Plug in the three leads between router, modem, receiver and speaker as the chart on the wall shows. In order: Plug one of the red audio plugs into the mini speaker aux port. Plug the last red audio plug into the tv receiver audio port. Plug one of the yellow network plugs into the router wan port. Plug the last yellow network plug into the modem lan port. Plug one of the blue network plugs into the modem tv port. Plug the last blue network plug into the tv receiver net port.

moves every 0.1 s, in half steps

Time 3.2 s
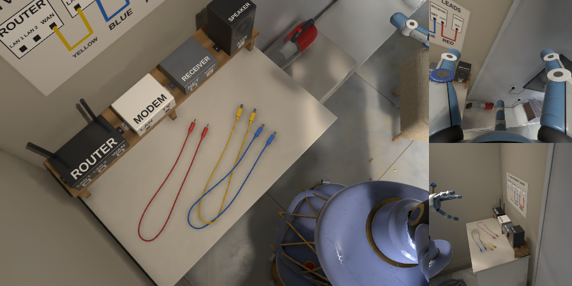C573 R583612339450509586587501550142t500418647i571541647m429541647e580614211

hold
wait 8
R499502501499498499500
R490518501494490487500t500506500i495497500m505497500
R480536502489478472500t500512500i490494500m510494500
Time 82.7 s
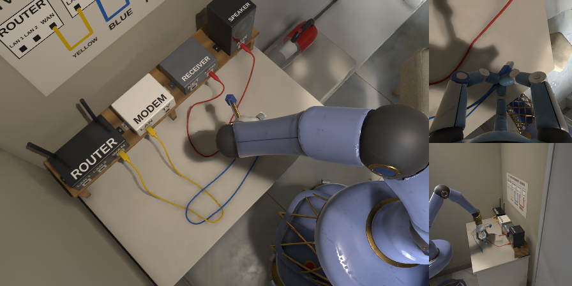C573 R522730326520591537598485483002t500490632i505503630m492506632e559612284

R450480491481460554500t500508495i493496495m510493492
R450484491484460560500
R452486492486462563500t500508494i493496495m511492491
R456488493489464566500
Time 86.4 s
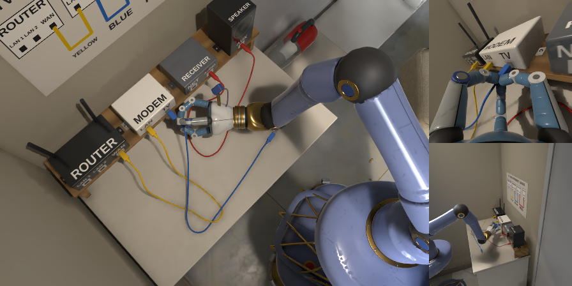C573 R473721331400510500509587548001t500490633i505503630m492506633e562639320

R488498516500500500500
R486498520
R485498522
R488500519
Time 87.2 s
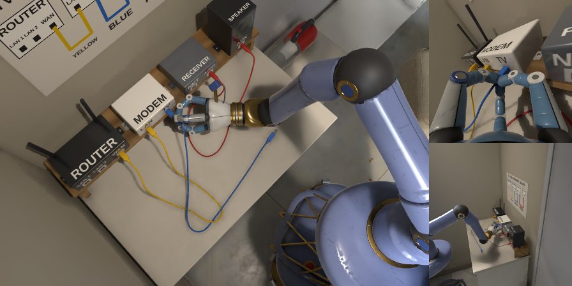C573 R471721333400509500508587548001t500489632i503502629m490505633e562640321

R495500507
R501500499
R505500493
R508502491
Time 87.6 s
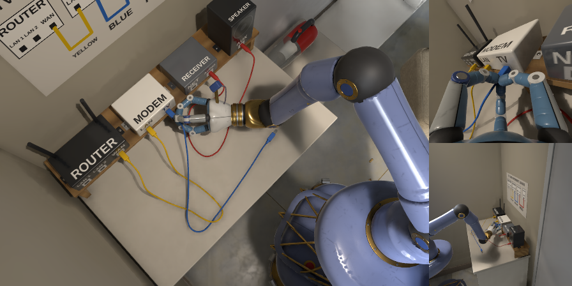C573 R472721333400509501509587548001t500490633i504502630m491506634e562640321

R506502492t500507496i496498498m509494493
Rt500508495i494497496m509493492
Rt500509494i493496495m510492491
Ri492495494m511492490
hold
R499500501t500509493
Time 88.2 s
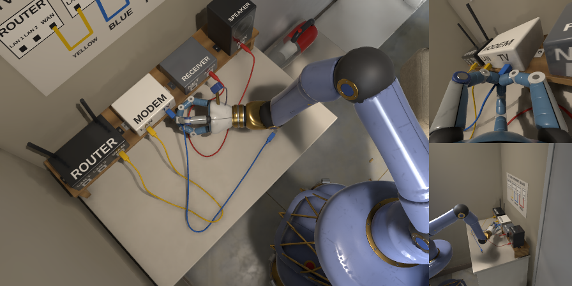C573 R472721332400509501509587548000t500491633i505503630m492506634e562640321

R496500504
Rt500505496i496498497m507494493
R499500501t500497498i505503500m499499497
R501500499t500492500i511506502m493503499
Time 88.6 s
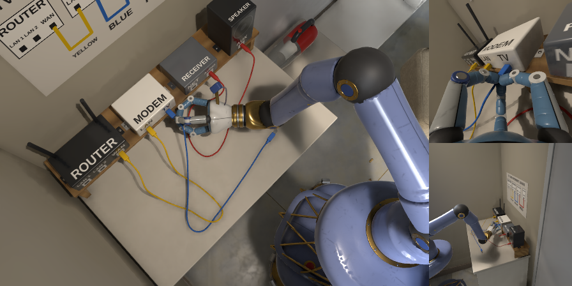C573 R472721332400510500509587548003t500489632i507504630m492506632e562640321

R509498495t500498500i505503503m498500500
R527496492t500495501i507504502m494503501
R547496490t500492500i507504501m492504500
R559494491t500492500i507504500m493504500
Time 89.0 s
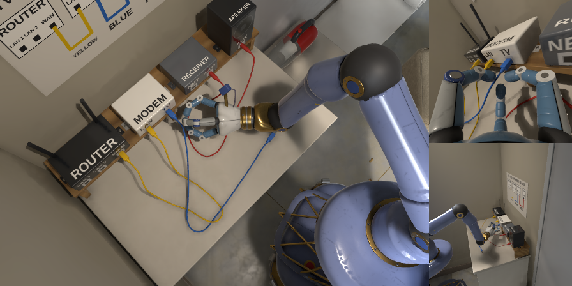C573 R479721331400510501509587548022t500480633i516509632m484510632e564638321

R556494490
R534498493
hold
hold
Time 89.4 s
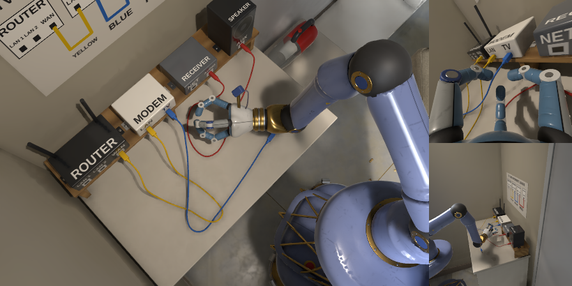C573 R485720330400510501509587548028t500478633i519511632m481511632e567636322

hold
R515482492501500486500
R526468485499502469500
R520478474483506454500
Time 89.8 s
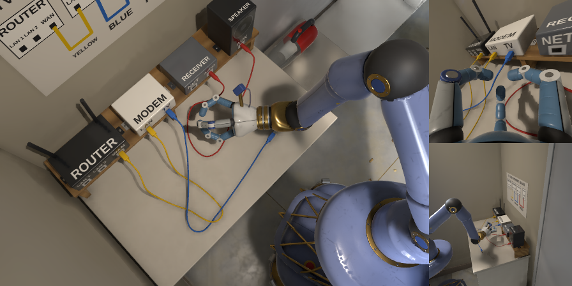C573 R489717327403524501521586547028t500478633i519511632m481511633e570627316

R503502470464512444500
R497516470454522442500
R500520470451530445500
R509522474452538449500
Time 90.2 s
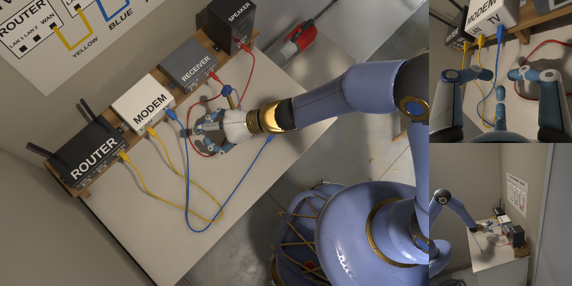C573 R489721322417556502555582516028t500478633i519511632m481511633e573613303

R515522478457544452500
R522522480460550455500
R526522485466556458500
R533520486471560461500
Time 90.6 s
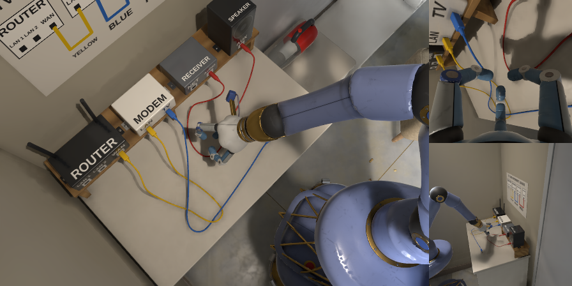C573 R495727318444582508576555465028t500478633i519511632m481511633e576610299

R539520487475564463500
R546520489482568465500
R549520491488570468500
R550516496494570473500
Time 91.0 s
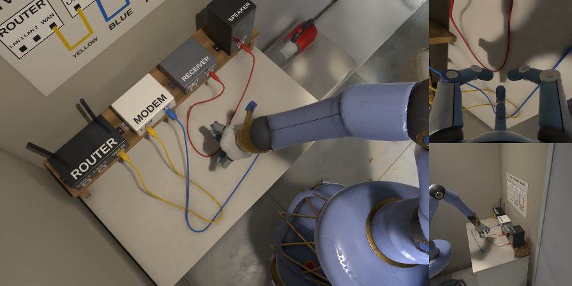C573 R505731316471594518558533425028t500478633i519511632m481511633e572608291

R554514500500572476500
R557512500507572481500
R558512502512574484500
R559510506518574487500
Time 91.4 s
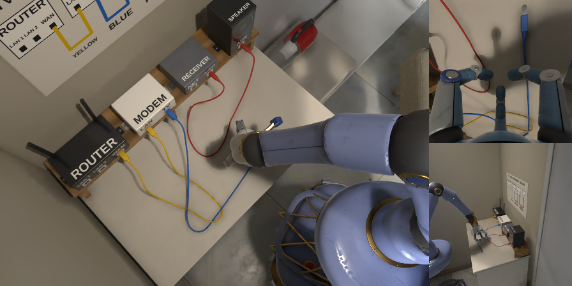C573 R516733316493595530522531407028t500478633i519511632m481511633e564607280

R559510509523572490500
R556510509526568493500
R552510510529560496500
R543508510526548499500
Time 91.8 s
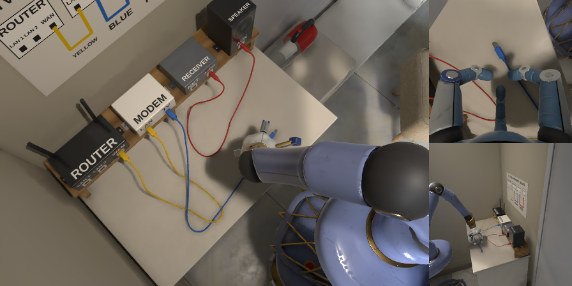C573 R530735319517588545475548416028t500478633i519511632m481511633e557611270

R532506506521536500500
R517504504513520499500
R507502502
hold
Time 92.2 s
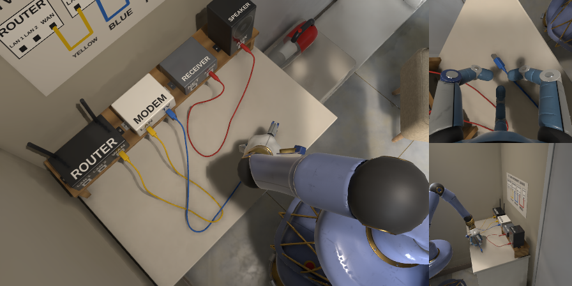C573 R533736320523584549465554424028t500478633i519511632m481511633e553613266

R500500500500500500500
R500502503t500503500i498499500m502498500
R506520516500506500500t500502499i498499499m502498499
R512538529500510500500t500505498i494497497m505497497
R511546528500508500500t500501500i499500500m501500500
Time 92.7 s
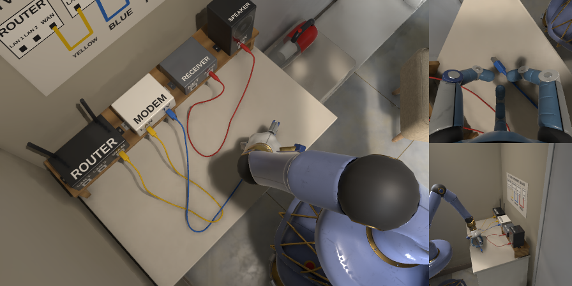C573 R535740323525584548462554425023t500481632i517510631m483509631e549616268

R507540517500506500500t500503499i496498498m504498498
R504526507t500499501i501501502m499501502
R501512501
Ri502501502
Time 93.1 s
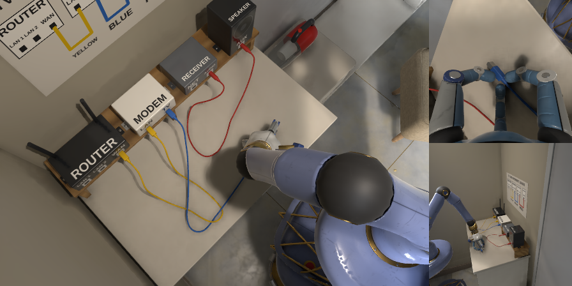C573 R536746325526584547460554426019t500481632i515508631m485508631e545621270

Rm498502502
Ri502502502m497502502
Ri503502502
Rt500503500i499500501m501500501
R500504500t500501500i499500500m501500500
R500506500t500503499i496498498m504499498
Rt500503498m505499497
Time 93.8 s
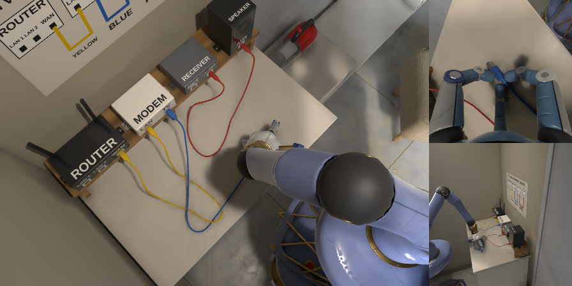C573 R535746325526584547460554426018t500482632i514507632m485507632e545621270

Ri496499498m504499498
Rt500503499
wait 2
R500502500
R500500500
hold
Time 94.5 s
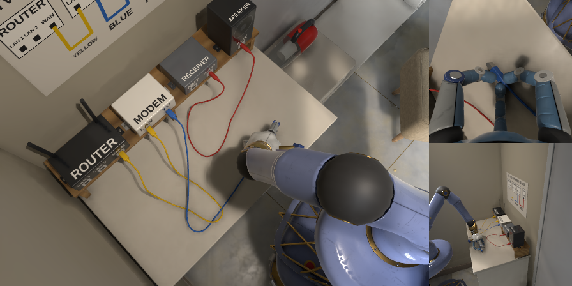C573 R536746325526584547460554426012t500484631i512507630m489506630e545621269

R500498500
R500494500i498499499m501500500
R500490500t500502500i498498499
R500480500t500502500m502499500
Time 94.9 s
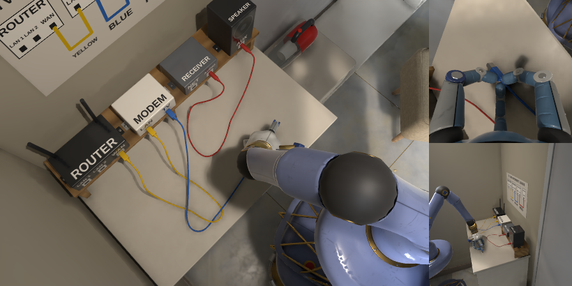C573 R536744325526584547460554426010t500486631i511506630m489506630e546620269

R500472500t500503499i497499499m503498499
R501472501t500503499i496498498m504498498
R501478501i496499499m503498499
R500488500t500501500i497499499m503499499
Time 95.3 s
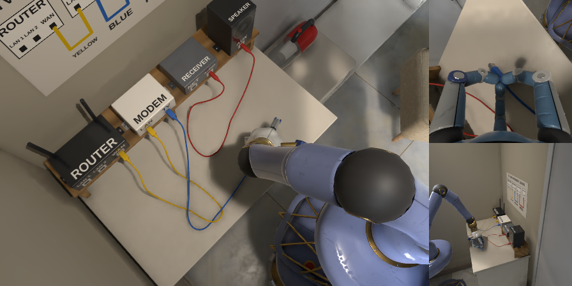C573 R536739325526584547460554426007t500488630i510505630m490505630e550616270

Rt500502500i496498498m504499498
Ri495498497m505498497
hold
Rt500503499i494497497m506497497
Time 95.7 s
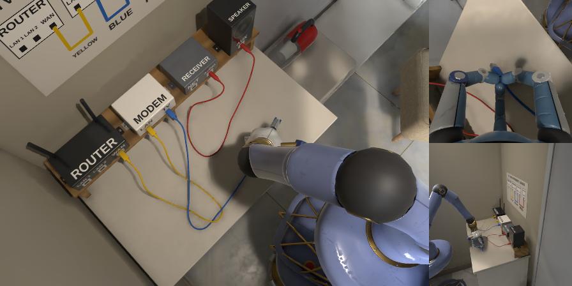C573 R536739325526584547460554426006t500489631i510505631m490505631e550616270

hold
R500492503501498499500t500503499
R500468508502488490500t500502499i493498496m507498496
R499442514504478480500
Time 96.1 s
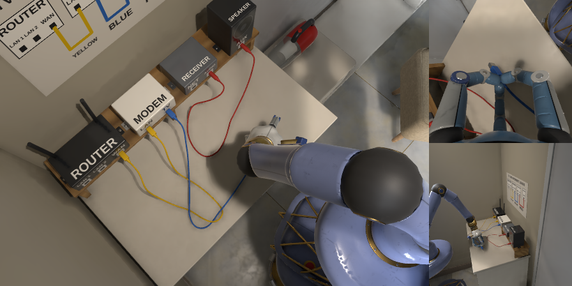C573 R536735326527582550467557425003t500491630i509504631m491503631e552614269

R497424521506468471500t500502499i493498496m507498496
R493420528508458461500t500503499i492497495m508497495
R488432532510452454500t500504498i491496494m509497494
R484448533513452451500t500504498i490496493m510496493
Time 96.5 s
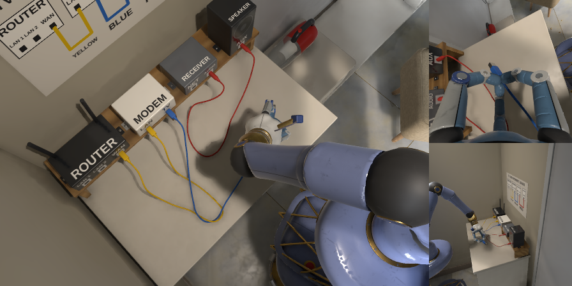C573 R534719332532571563508564424002t500492629i509504631m491503631e557610268

R477462531516450448500t500504498
R471472528516448448500t500504498m511496493
R467480524517450447500e463528474
R461482519519452446500i489495493
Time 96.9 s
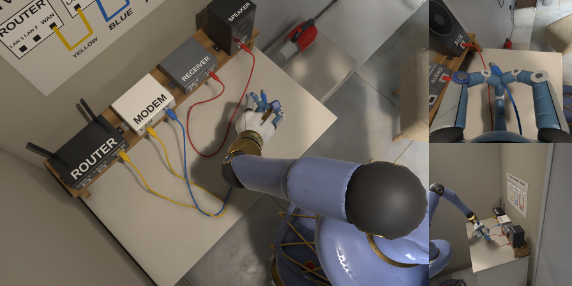C573 R528713338529551581557559443002t500493629i509504632m491503632e552614265

R453484513520452447500t500504498
R447486510522454446500
R442488507523454447500
R435494505526456450500
